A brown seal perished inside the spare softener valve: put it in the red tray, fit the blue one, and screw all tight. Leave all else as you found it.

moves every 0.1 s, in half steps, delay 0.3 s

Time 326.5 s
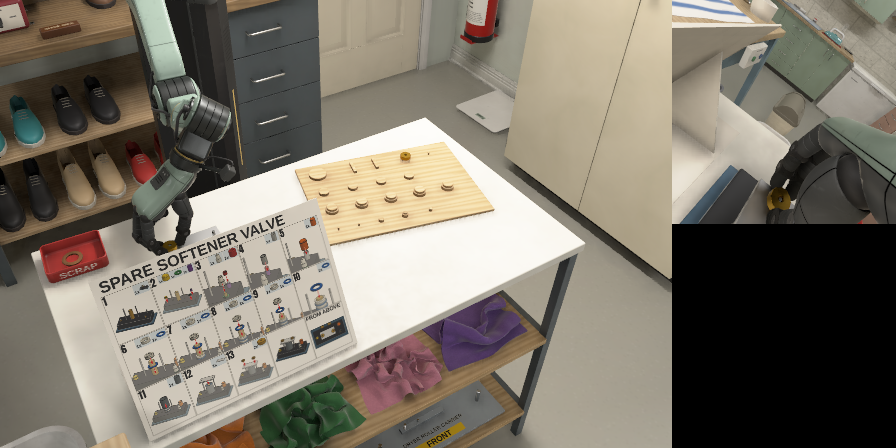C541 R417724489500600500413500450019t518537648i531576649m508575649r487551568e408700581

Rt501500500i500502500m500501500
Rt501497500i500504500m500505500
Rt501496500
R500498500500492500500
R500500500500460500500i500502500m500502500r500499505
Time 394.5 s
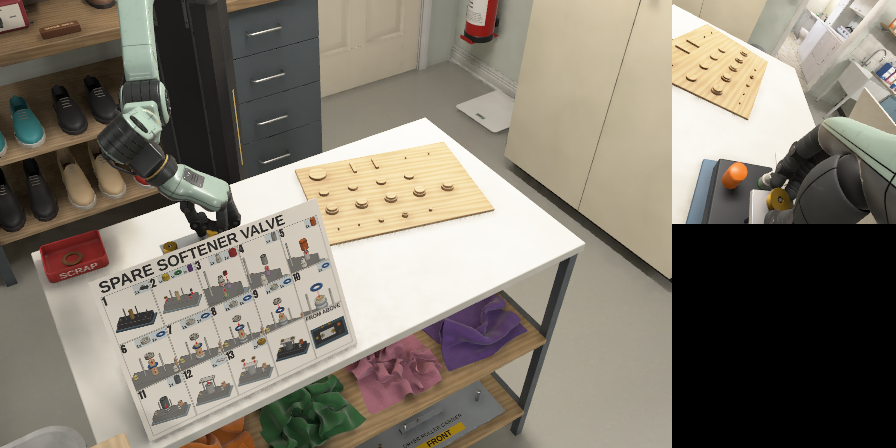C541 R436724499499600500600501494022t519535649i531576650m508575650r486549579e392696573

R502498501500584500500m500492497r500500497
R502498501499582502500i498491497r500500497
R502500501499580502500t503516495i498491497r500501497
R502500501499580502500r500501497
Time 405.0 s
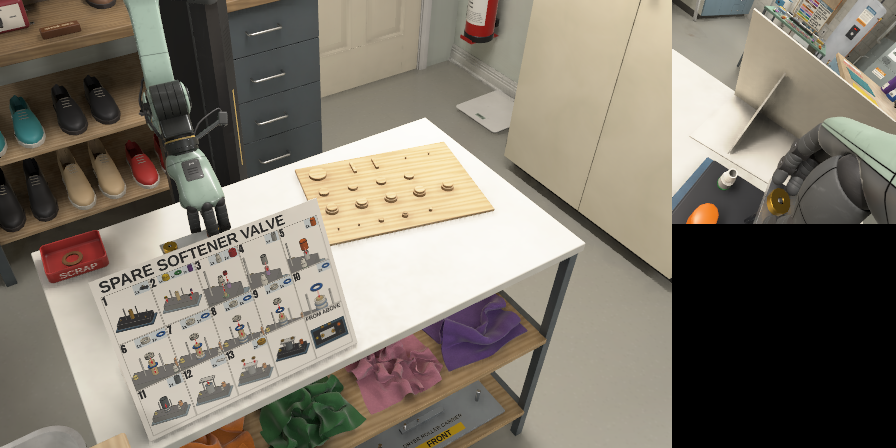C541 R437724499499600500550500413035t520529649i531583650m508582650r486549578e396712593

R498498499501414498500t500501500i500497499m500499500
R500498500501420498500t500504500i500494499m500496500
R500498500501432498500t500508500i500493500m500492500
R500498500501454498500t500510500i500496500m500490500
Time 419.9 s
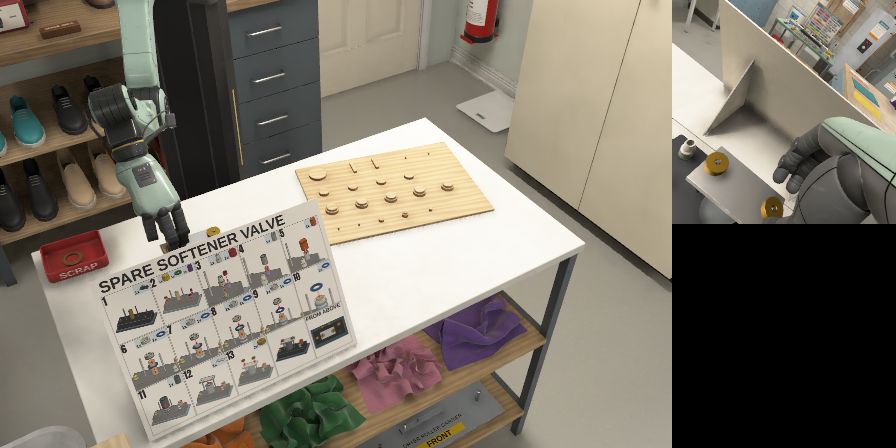C541 R417719489500600500556500417038t520528649i531584649m508585650r486548580e387707584

R502498501
hold
R500502500t500501500m500499500
R500510500t500504499
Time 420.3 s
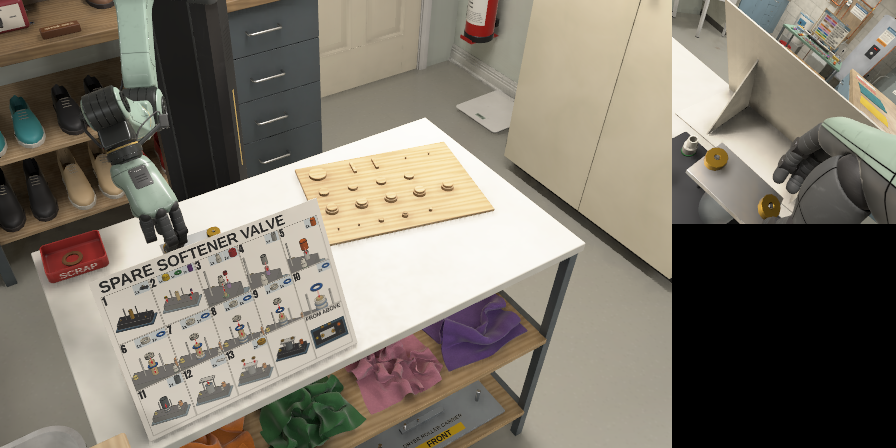C541 R417719489500600500558500419038t520528649i531584649m508585650r486548580e386706583

R500520503t500501500i500499501
R500522503
R500520500t499500500i499500500m500499500
R498514499t500504500i500497500m500495500
R500508500t500508500i500494500m500492500
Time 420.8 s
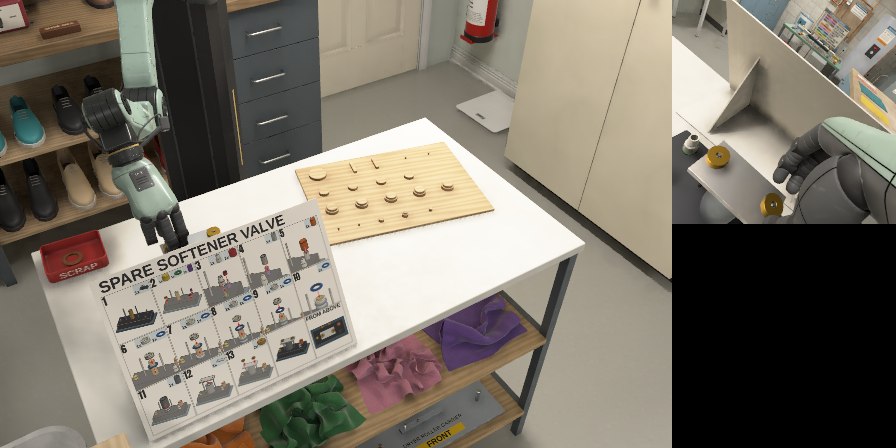C541 R417721489500600500558500419035t520530648i531584650m508584650r486548580e386707584

Rt500511500i500490500m500490500
Rt500504500i500494500m500495500
Rt500499500i500494500m500501500
Rt500506498i500497499m500496498r500500499
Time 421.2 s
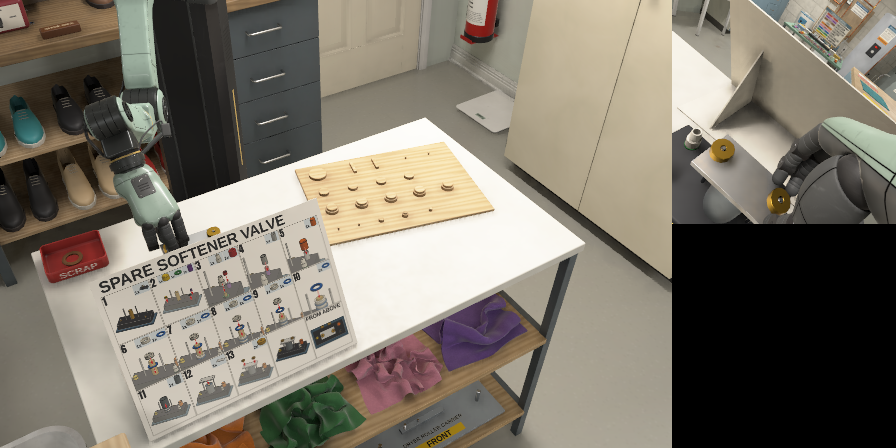C541 R417724489500600500558500418029t520532649i531582650m508580650r486548580e386708585

R500500500500502500500t501514496i499495498m500493497r500500497
R500500500500530500500t501515496i499495498m500492497r500500496
R500500500499562502500
R500498500499576502500t503514496i499495498r500500496
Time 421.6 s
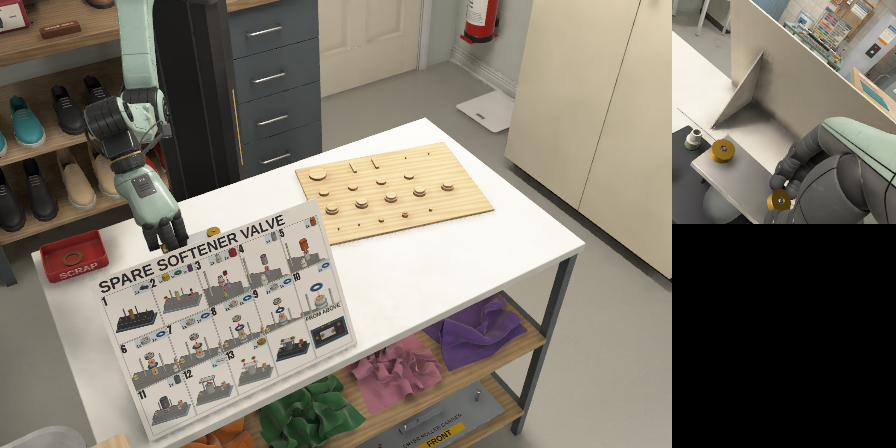C541 R417724489500600500558500418021t519536649i531575650m508576650r486548579e386708585

R500498500500580500500m499492497
R500500500502580501500t506514496r500500497
R500500500500580503500t506516496i498493499m499491497r500501497
R501500498500580503500i498493498m500490496r500501497
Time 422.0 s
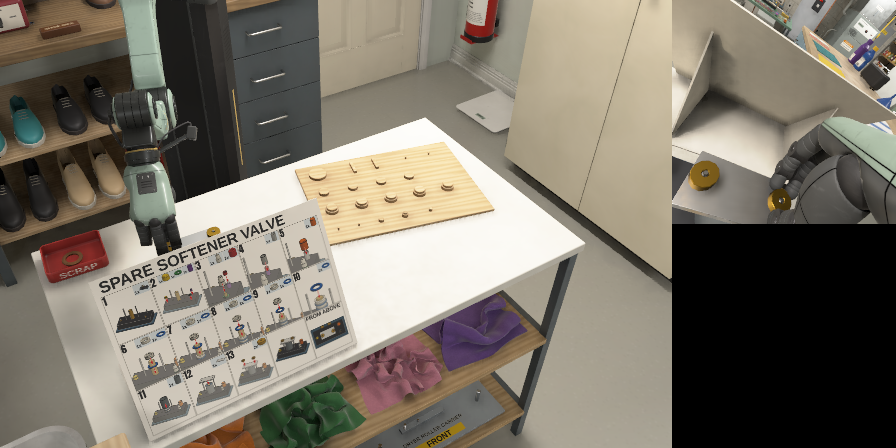C541 R417724489501600500515500401019t517537648i531575650m508576650r486548575e390711590

R501498498500578503500t507516496m500491497r500501497
R501500498500568503500t508518495i498491497r500501497
R500498500500552503500
R503498500500526500500t511519494r500501498
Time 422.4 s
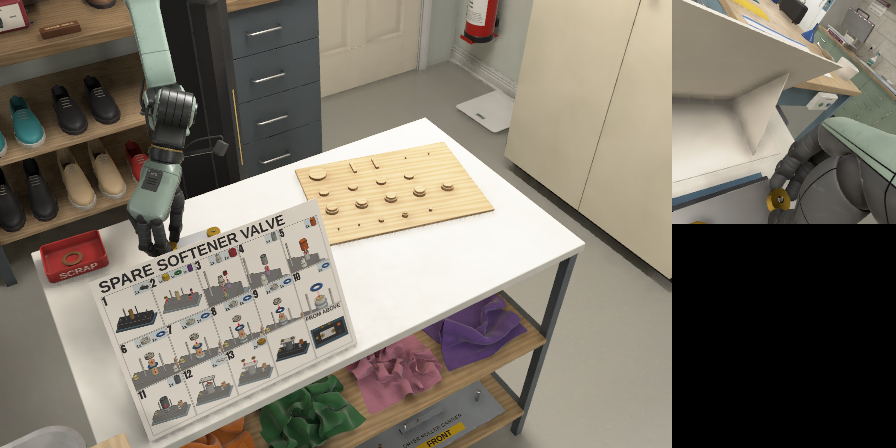C541 R417724489501600500456501410018t516538648i531575650m508575649r486549571e399709589

R504500498500508500500r500502499
Rr500502499
hold
R502500497502506501500t513518495i498490497
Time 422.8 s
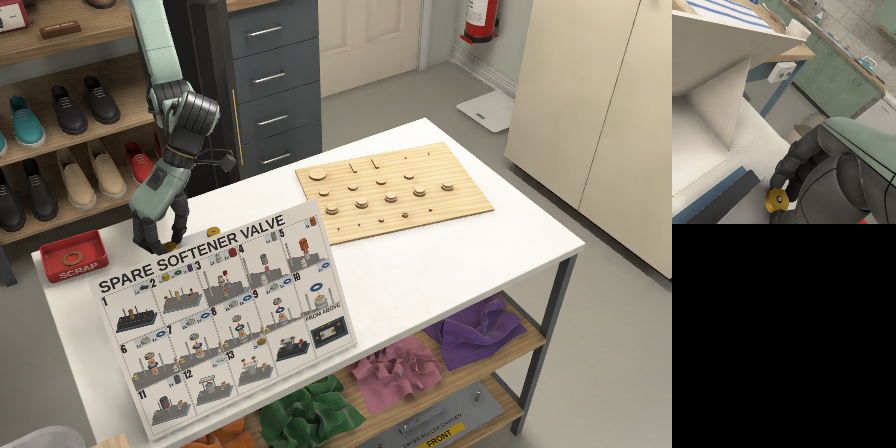C541 R417724489500600499430500428017t515538648i531575650m508573649r486550568e404704585

R502500497502528501500
R502500497501544498500
R502500497501544498500
R501500498502534501500
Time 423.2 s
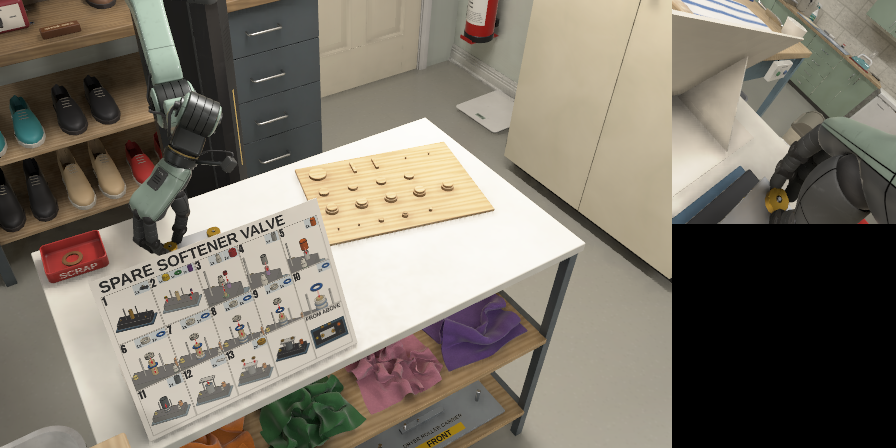C541 R417724489499600500426499432017t515538648i532575650m508573649r486552567e405704585

R501500498502518501500
hold
hold
R501498498t506513497i498494498m500495498
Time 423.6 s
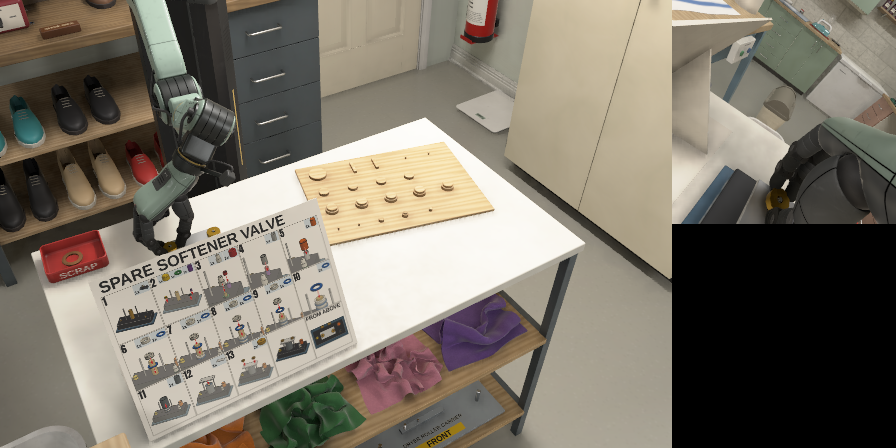C541 R417724489499600500410499456018t519537648i532575650m508574649r486552567e409698580

Rt501503500i500499500m500499500
R501496498t500499500i500501500m500501500
R501492498
R500478500t501499500i500501500
R500462500i500501500m500500499
R500458500500492500500t500497500i500504500m500504500r500499502
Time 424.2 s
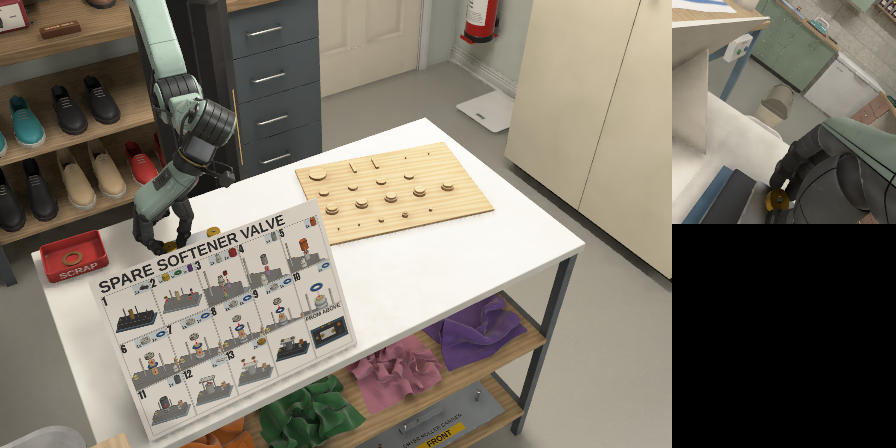C541 R417724489499600500410500456020t518536649i532576650m508575650r486552567e410697579

R500460500500482500500t500499500i499501500m500502500r500497507
R499464502500474500500t500496500i499504500m500505501r500497508
R499466502500470500500t500494500i499506500m500507500r500498508
R500466500500468500500t500490500i500510500m500510500r500499506
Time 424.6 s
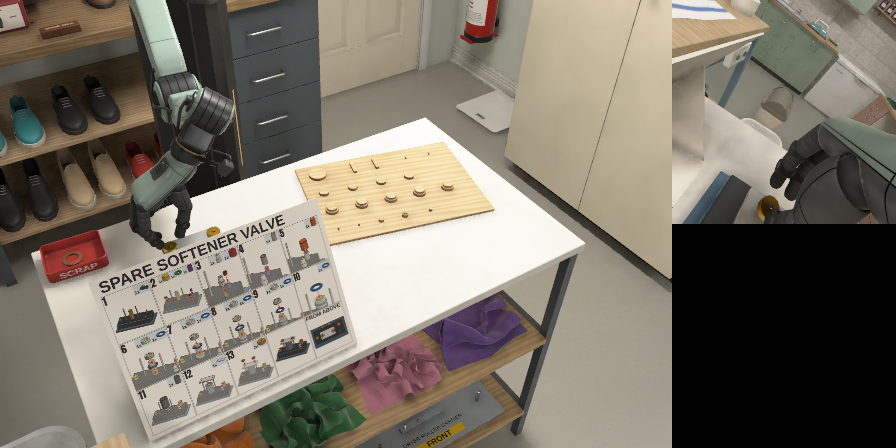C541 R417717488500600500411500454023t519535649i532578650m508576649r486552568e410696578

R500464500501468498500t500489500i500511500m500511500
R500466500501470498500t500488500i500511500m500511500
R498472499500474500500t500489500i500511500m500511500r500500501
R498484499500486500500t501490500i500509500m500510500
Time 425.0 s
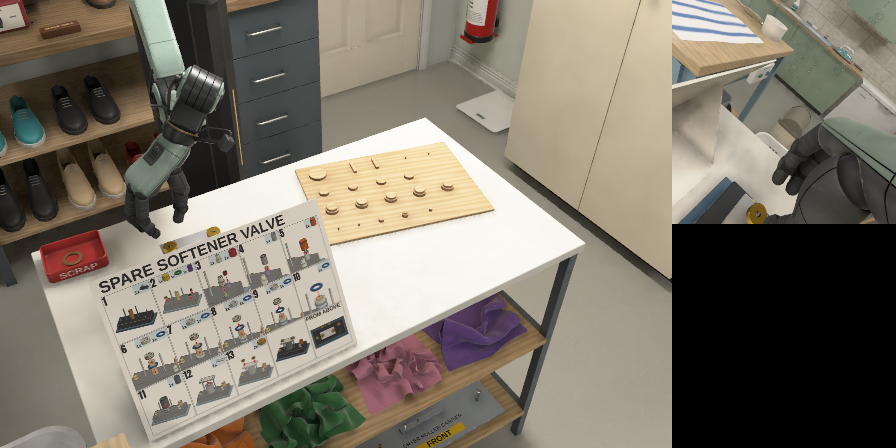C541 R417709489500600500423499436037t519528649i531584650m508584650r486548577e409697579

R500496500500496500500
Rm500503500
Rt500499500
hold
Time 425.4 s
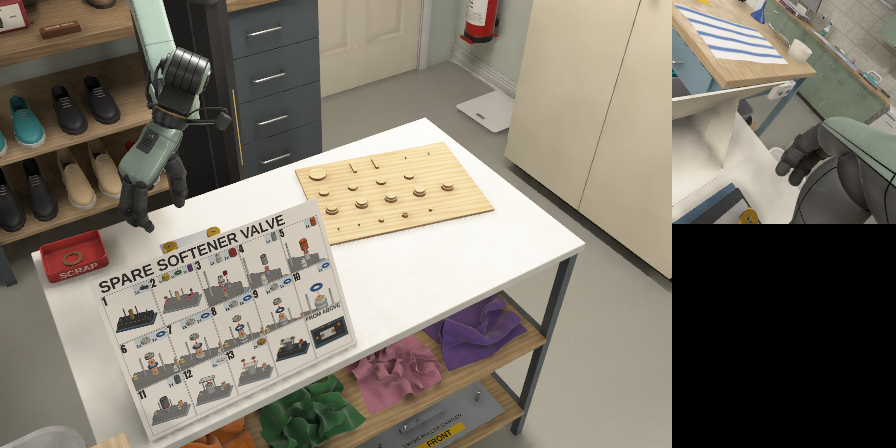C541 R417703489500600500436500423064t519515649i531598650m508598650r486548579e407697578

hold
hold
hold
hold
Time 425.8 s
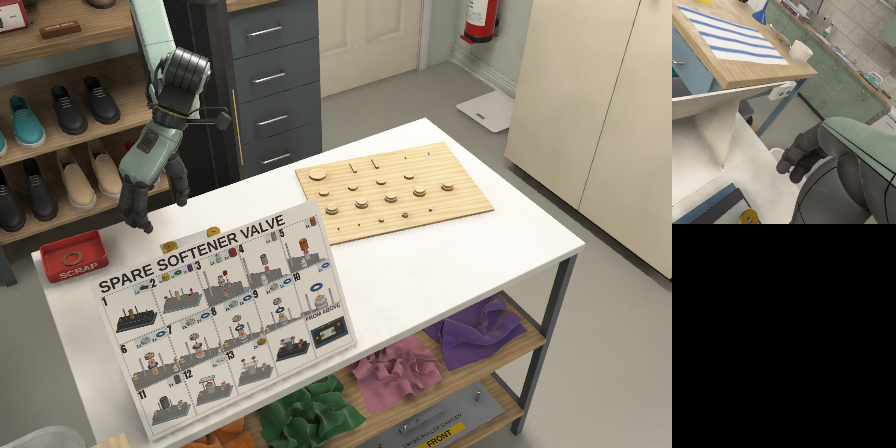C541 R417703489500600500437500423070t520512649i531600650m508601650r486548580e407697578

hold
hold
hold
hold
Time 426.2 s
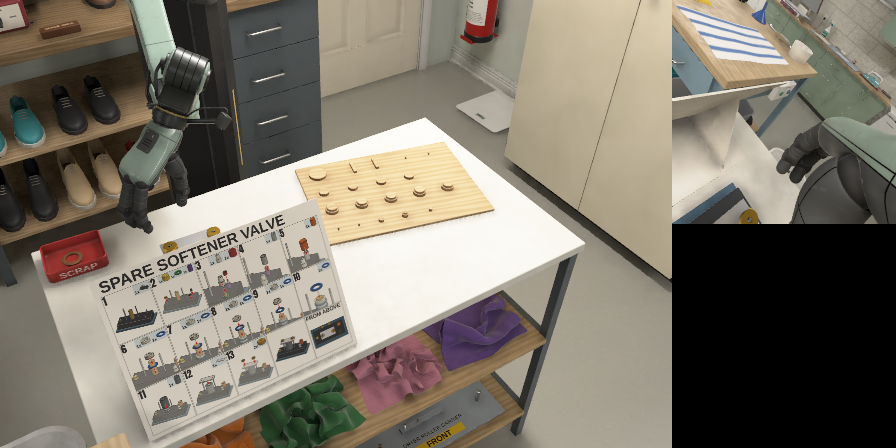C541 R417703489500600500437500423070t520512649i531600650m508601650r486548580e407697578

done
